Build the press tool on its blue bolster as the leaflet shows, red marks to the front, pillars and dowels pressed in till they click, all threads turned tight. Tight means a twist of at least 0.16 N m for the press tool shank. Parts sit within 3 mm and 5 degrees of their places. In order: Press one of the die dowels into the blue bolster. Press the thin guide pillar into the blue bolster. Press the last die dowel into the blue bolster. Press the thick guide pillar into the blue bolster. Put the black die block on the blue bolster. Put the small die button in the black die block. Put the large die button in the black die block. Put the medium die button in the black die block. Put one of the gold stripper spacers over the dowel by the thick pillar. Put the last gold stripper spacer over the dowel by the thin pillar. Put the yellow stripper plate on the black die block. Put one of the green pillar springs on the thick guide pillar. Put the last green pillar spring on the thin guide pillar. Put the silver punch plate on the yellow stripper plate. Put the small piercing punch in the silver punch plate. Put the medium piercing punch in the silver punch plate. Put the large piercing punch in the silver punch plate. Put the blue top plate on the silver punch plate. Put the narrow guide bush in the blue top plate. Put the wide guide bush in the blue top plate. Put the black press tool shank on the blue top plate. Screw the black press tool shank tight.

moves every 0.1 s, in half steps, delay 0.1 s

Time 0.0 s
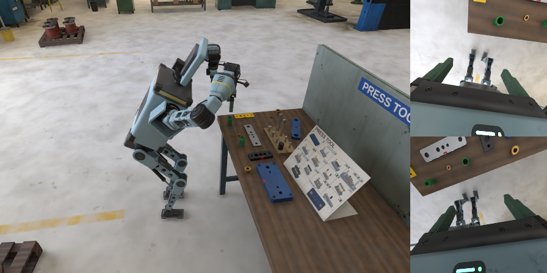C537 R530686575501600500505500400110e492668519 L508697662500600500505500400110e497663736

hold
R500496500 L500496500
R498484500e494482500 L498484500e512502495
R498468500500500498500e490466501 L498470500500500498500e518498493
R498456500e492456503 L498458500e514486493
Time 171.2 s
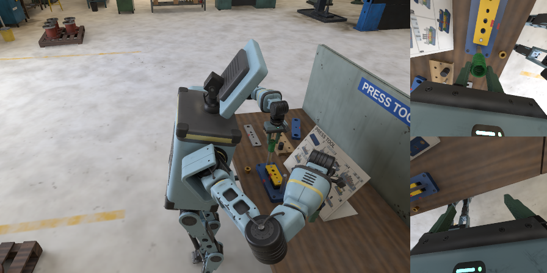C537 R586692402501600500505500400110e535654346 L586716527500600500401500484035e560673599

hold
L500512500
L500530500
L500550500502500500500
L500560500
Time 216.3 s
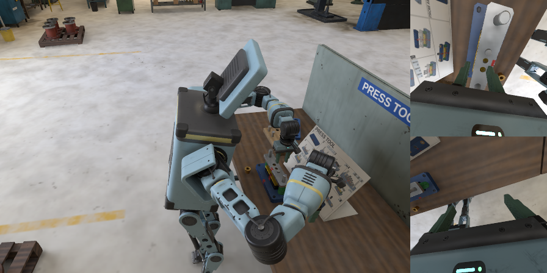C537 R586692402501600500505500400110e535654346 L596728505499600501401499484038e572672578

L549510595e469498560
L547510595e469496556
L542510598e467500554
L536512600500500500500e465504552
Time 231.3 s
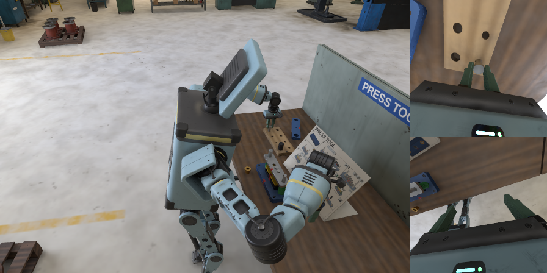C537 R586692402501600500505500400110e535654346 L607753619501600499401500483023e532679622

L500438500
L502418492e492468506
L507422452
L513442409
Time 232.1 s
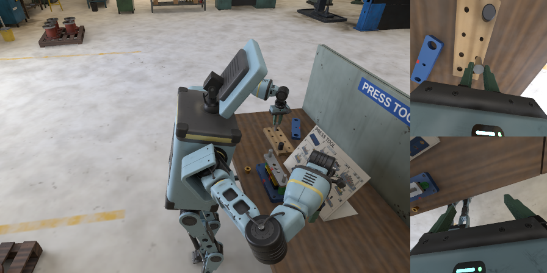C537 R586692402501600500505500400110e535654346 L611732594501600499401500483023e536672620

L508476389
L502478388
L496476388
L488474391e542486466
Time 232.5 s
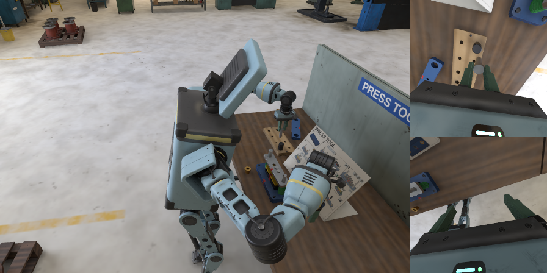C537 R586692402501600500505500400110e535654346 L612727570500600499401500483023e545671614

L478476393e540484464
L472476393e538488462
L466476394e538490462
L460476396e538488460
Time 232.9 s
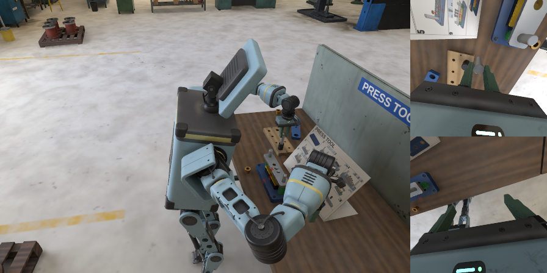C537 R586692402501600500505500400110e535654346 L607721547501600499401500483023e554668606

L454478400500502502500e538488456
L452474401e537486452
L448478401e537488446
L451486405e537490442
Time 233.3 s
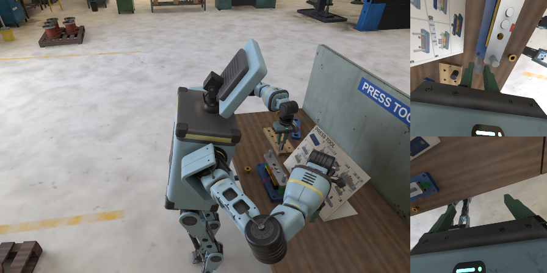C537 R586692402501600500505500400110e535654346 L597717526500600500401500484023e562665597

L459506418
L469536440
L482542467
L493536490
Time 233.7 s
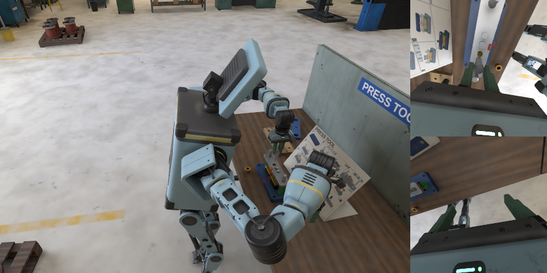C537 R586692402501600500505500400110e535654346 L589720510499600500401499484023e569666586

L500520500
hold
hold
hold
hold
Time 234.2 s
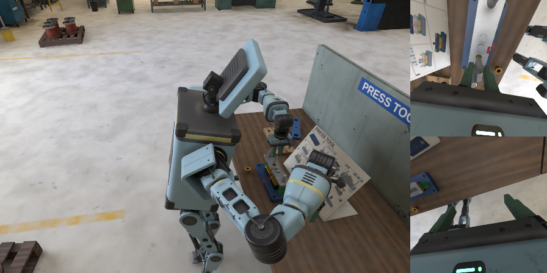C537 R586692402501600500505500400110e535654346 L589724509500600499401499484023e569669585

L500500500
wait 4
L500502500
L500506500500500498500
L500508500
L500510500
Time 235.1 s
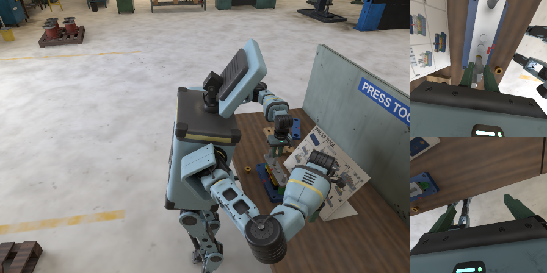C537 R586692402501600500505500400110e535654346 L589725509500600499401500484023e569669585

L500510500
L500510500
L500510500
L500512500
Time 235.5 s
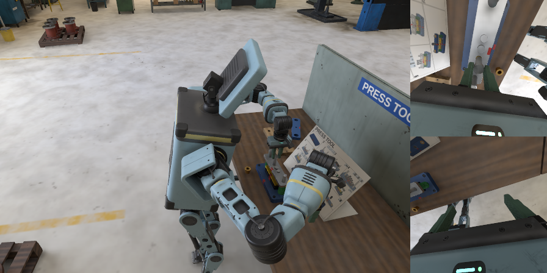C537 R586692402501600500505500400110e535654346 L589727509500600499401500484023e569670585

L500512500
L500510500
L500508500
L500510500
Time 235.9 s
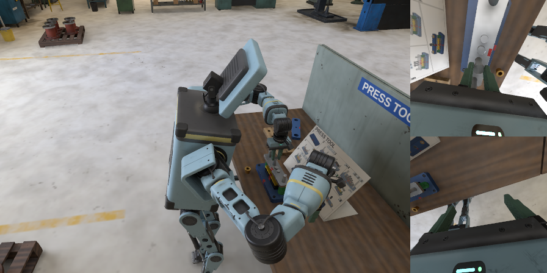C537 R586692402501600500505500400110e535654346 L589729509500600499401500484023e569672585

L500510500
L500510500
L500510500
L500510500
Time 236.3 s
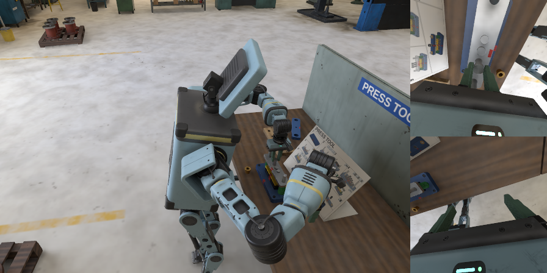C537 R586692402501600500505500400110e535654346 L589731509500600499401500484023e569673585

L500510500
L500510500
L500510500
L500510500
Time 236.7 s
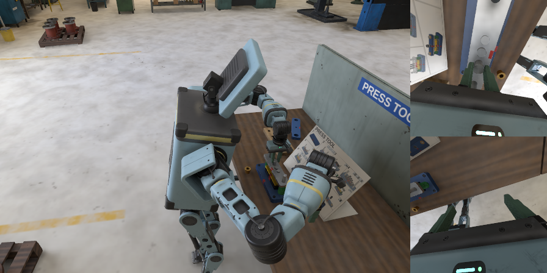C537 R586692402501600500505500400110e535654346 L589734509500600499401500484023e569674585

L500512500
L500512500
L500510500
L500508500
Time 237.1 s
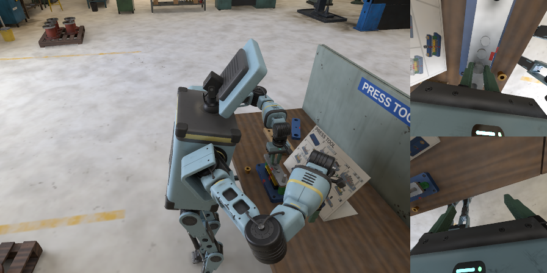C537 R586692402501600500505500400110e535654346 L589736509500600499401500484023e569676585

L500510500e500498500
L500510500
L500510500
L500510500
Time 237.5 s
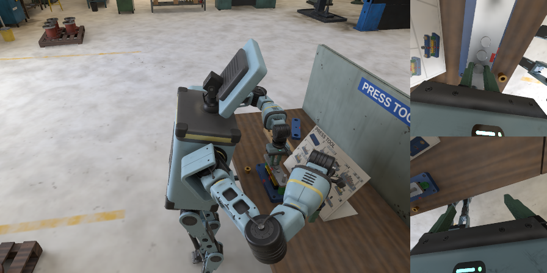C537 R586692402501600500505500400110e535654346 L589739509500600499401500484023e569676584

L500510500
hold
hold
L500506500
L500502500500500500510
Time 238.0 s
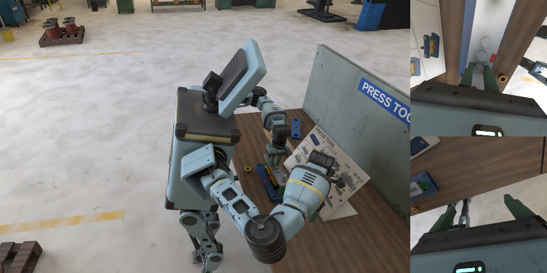C537 R586692402501600500505500400110e535654346 L589739509501600499401500484023e569676584

L500500500
hold
hold
hold
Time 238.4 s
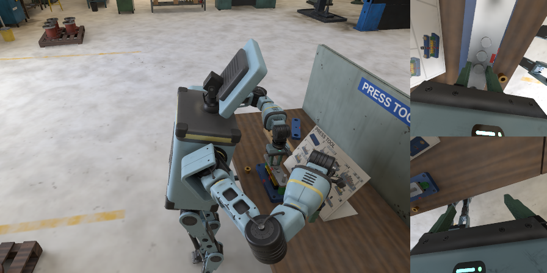C537 R586692402501600500505500400110e535654346 L589739509500600499401500484033e569676584

L500492500
L500482500
L500468500
L498460500
L500464500
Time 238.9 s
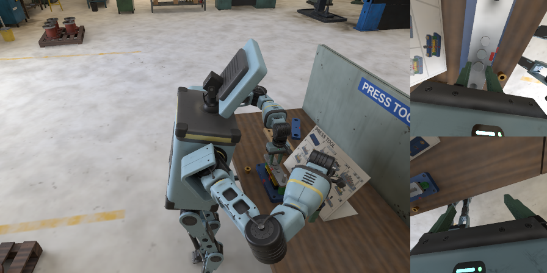C537 R586692402501600500505500400110e535654346 L589735509501600499401500484033e569674584

L500476500
L500488500
hold
hold
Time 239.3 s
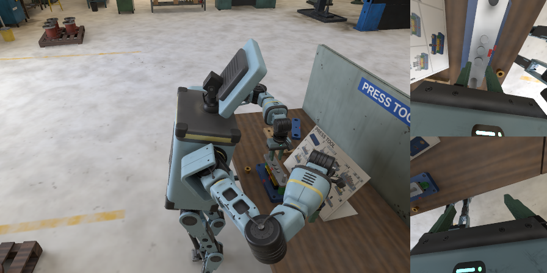C537 R586692402501600500505500400110e535654346 L589730509501600499401500484033e569672585

hold
B500501498
B498505494
B496510487
B494515480
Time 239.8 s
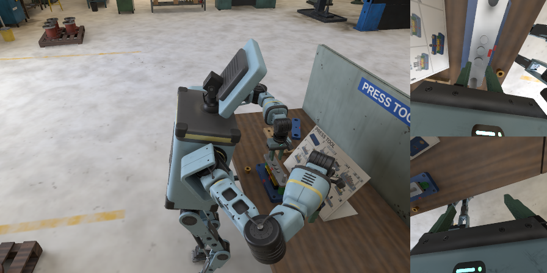C537 R586692402501600500505500400110e533654347 L589730509500600499401500485033e570672585

B493520473
B492524467
B491528462
B489532458
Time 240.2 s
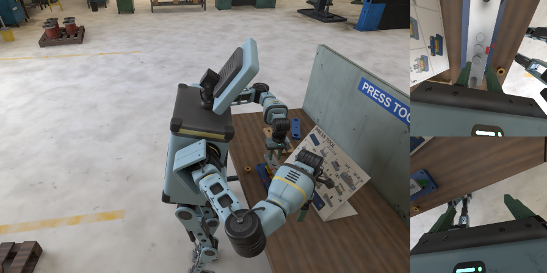C537 R576692403501600500497500400110e520654352 L587729510500600499400500492033e574672587

B488534454
B488536451
B488538450
B488538449
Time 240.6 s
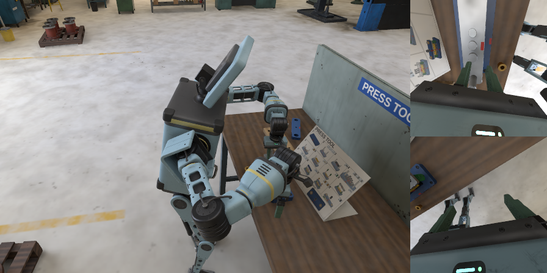C537 R558692407501600500484500401110e496654364 L584729512500600499400500506033e582672589

B488538449
B488537451
B488535453
B489532456
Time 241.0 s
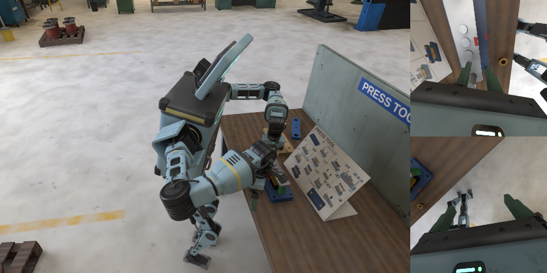C537 R541692415501600500469500405110e472654381 L582730514500600499402500521033e591672591

B490529460
B492526465
B493522471
B494517477
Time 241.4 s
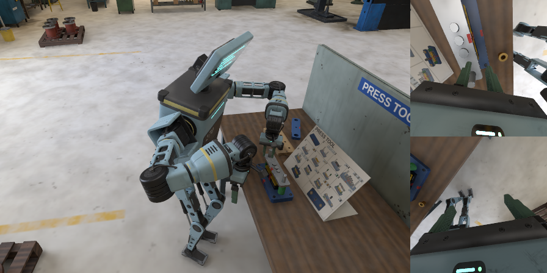C537 R527692422501600499458500409110e455654398 L580730516500600499405500532033e598672592

B495512484
B497507491
hold
hold
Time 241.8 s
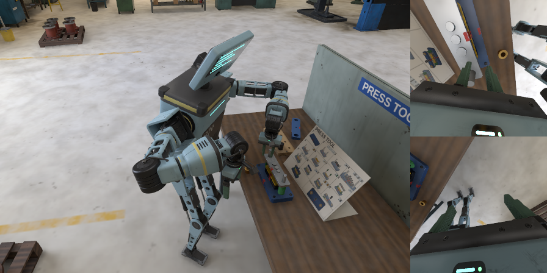C537 R521692427501600499453500412110e449654405 L579729517500600499407500537033e601672592

L508502509500500500540
L518504526
L533508552500498500500
L547512572
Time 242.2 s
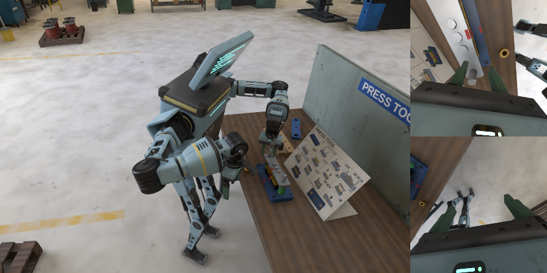C537 R522692426501600499453500412110e449654405 L581730519500600499407501537054e602672595

L557514584500496500500
L563514588
L564514590500498500500e480498596
L562514591500498500500e477496591
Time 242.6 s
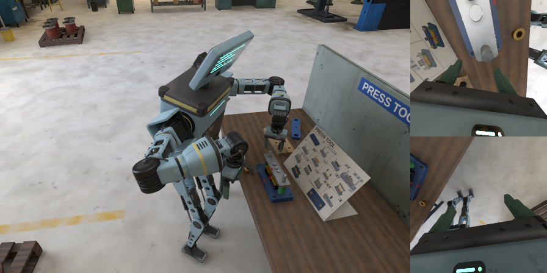C537 R522692426501600499453500412110e449654405 L592733536500600499406501535073e600673614

L562514591500496500500e473498584
L562516591e469500579
L562512591502498499500
L562516591502498499500
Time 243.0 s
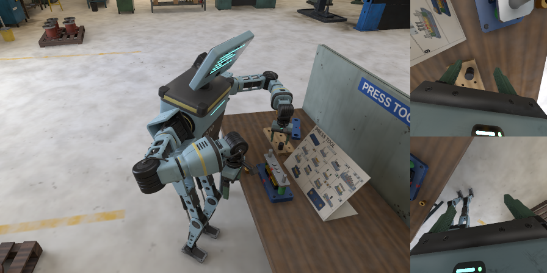C537 R522692426501600499453500412110e449654405 L606736556500600498406501533073e594673633

L561516589500496500500
L562514591
L562514591
L562514591502498499500
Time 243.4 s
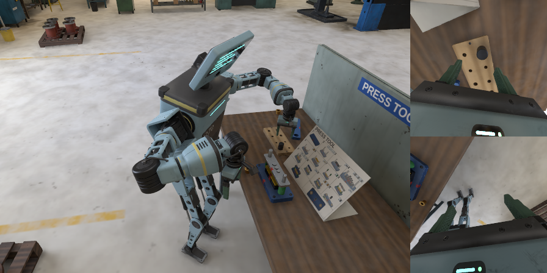C537 R522692426501600499453500412110e449654405 L619739575500600499405500531073e587673646

L562516591502496499500
L564514590500496500500e483494521
L564514590
L564514590502498499500
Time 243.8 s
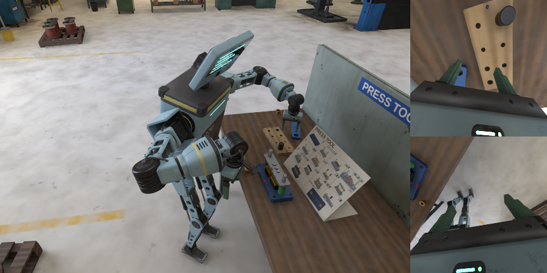C537 R522692426501600499453500412110e449654405 L633742595500600499404500530073e582673652

L559516590502496499500
L561514589
L563516588500498500500
L561520586500498500500
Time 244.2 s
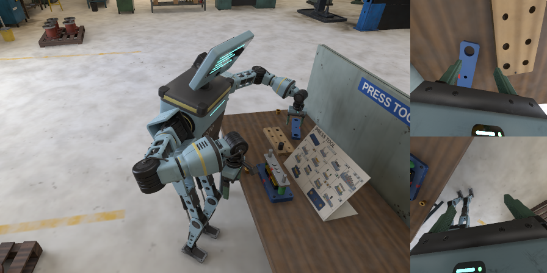C537 R522692426501600499453500412110e449654405 L646745614500600499404500528073e581674654

L548540571
L536558553502498499500
L521554527e515516475
L508538509
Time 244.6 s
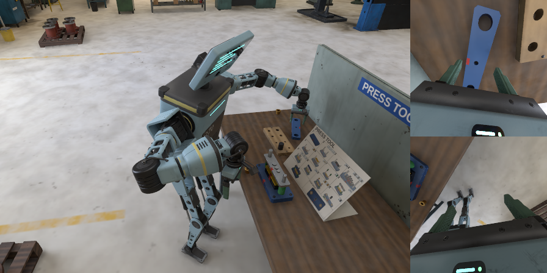C537 R522692426501600499453500412110e449654405 L656753630500600498404500526073e584678649

L502518499
L497508499
hold
hold
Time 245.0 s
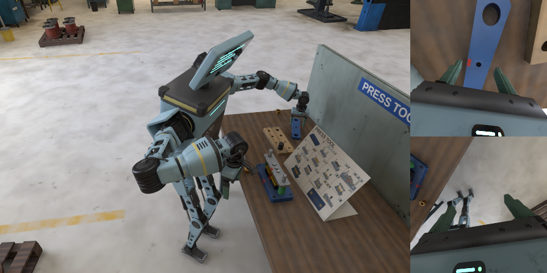C537 R522692426501600499453500412110e449654405 L657759631500600499403500526073e586679647

hold
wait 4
L500508500
L502516499
L502528499
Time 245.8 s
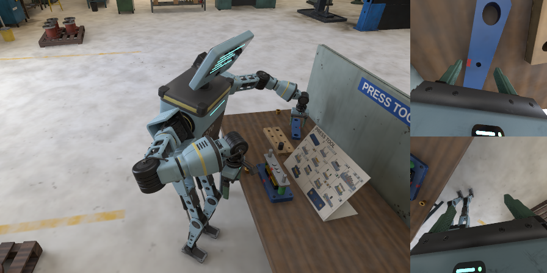C537 R522692426501600499453500412110e449654405 L657760631500600499403500526073e586679647

L500534500
L500532500
L500522500499500498471
L499510498
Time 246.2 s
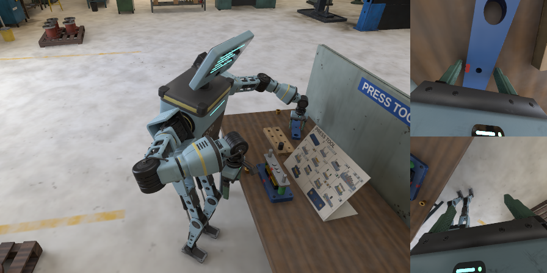C537 R522692426501600499453500412110e449654405 L658766631500600499403500526072e587682644

L500504500
hold
L500498500500500500490
L500486500500500500490
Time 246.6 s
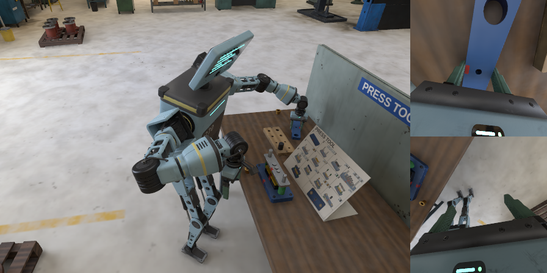C537 R521692426501600499453500412110e449654405 L658767631500600498403501526056e587683644

L498470497500502500500
L484442487500510500500
L460424474500522500500
L437432458500536500500
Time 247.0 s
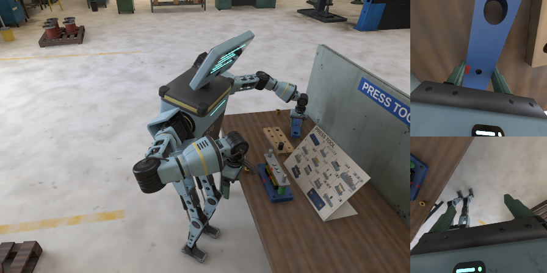C537 R522692426501600499453500412110e449654405 L655759629500600499405501531056e585680647

L421452445500546500500
L414466438500550500500
L411468437498550501500
L409468438498550501500
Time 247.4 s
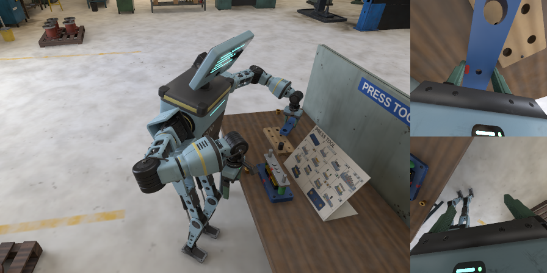C537 R522692426501600499453500412110e449654405 L639750618501600500421501561056e576675658

L411468437500552500500
L411468437500552500500
L412468434498552501500
L417468431499552503500
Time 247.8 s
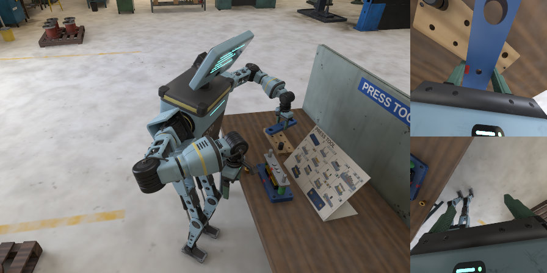C537 R522692426501600499453500412110e449654405 L620744605501600499449501586056e571673663

L422468428501552502500e515494487
L429468425500554500500e524494479
L438468419500554500500e534496472
L444468415498554501500e546498454
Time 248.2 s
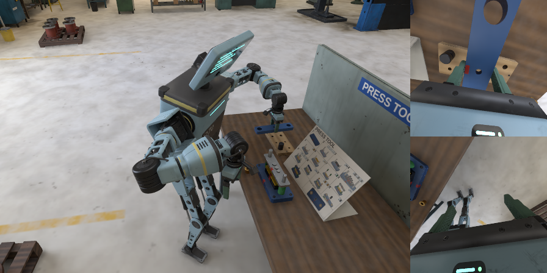C537 R522692426501600499453500412110e449654405 L604738590501600500486500599056e573672661

L452468412500554500500
L460468409500552500500
L465468406500552500500
L473468400500552500500
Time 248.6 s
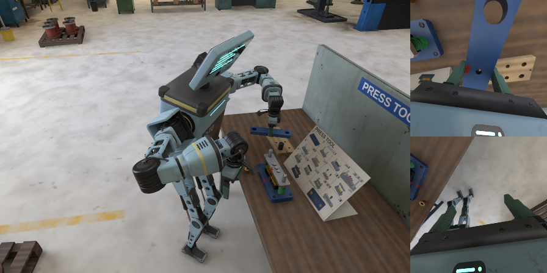C537 R522692426501600499453500412110e449654405 L594732571501600500525500597056e584671650

L481468397500552500500
L489468396500552500500e549486394
L494468392498552501500e540482392
L497468393498550501500e532482391
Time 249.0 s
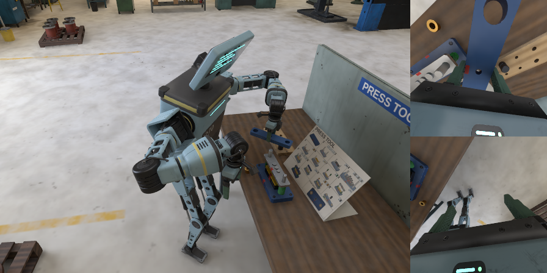C537 R522692426501600499453500412110e449654405 L590726548500600500561500579056e596670629

L497468393500550500500e523486392
L499466392499550498500e513484392
L499468392499550498500e506484395
L498472395499550498500e499486396
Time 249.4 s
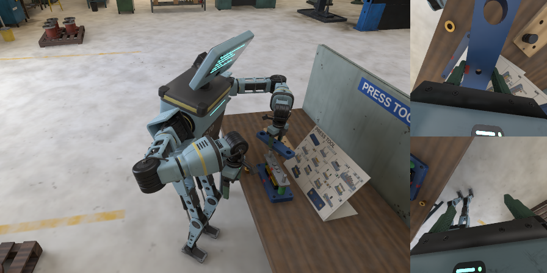C537 R522692426501600499453500412110e449654405 L589719525500600500586500551056e601667605

L499478399499548498500e494490402
L500500415497540499500e491500419
L499528438498528501500e491514444
L500540468500514500500e494522470
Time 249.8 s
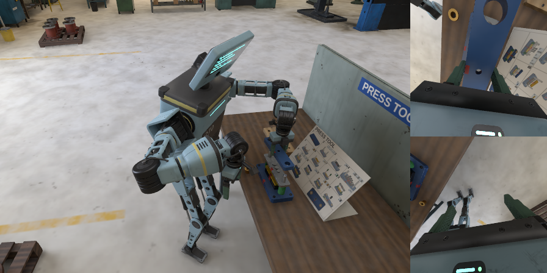C537 R522692426501600499453500412110e449654405 L589718505500600500598500520056e600665584

L503532491e498516489
L503518501499500498500e501508502
Le499502503
L498494501500500500500
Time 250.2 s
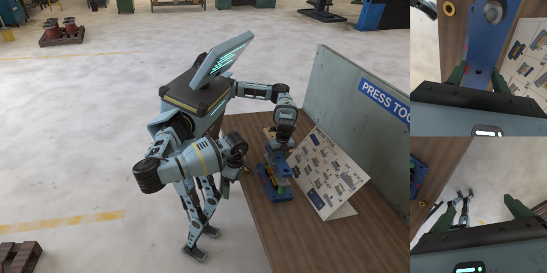C537 R522692426501600499453500412110e449654405 L589725503500600499599500516056e600669580

L498494501
hold
hold
hold
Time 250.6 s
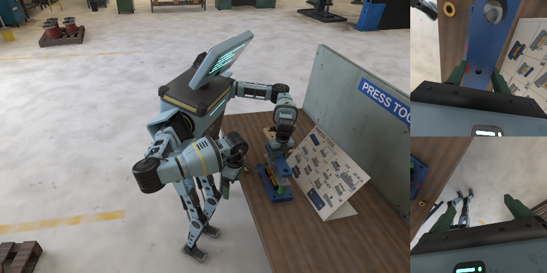C537 R522692426501600499453500412110e449654405 L589725503500600500599500516056e600669580

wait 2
L502504499
L504514499
L503530501
L500538500
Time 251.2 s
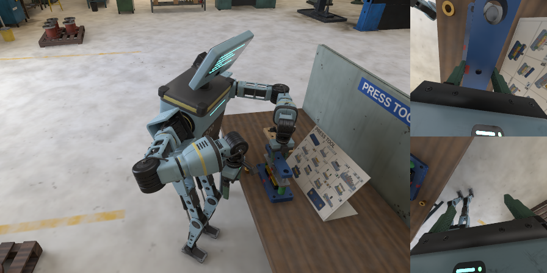C537 R522692426501600499453500412110e449654405 L589727503500600500599500516056e599670580

L500536500
L498526501
L499510498
hold
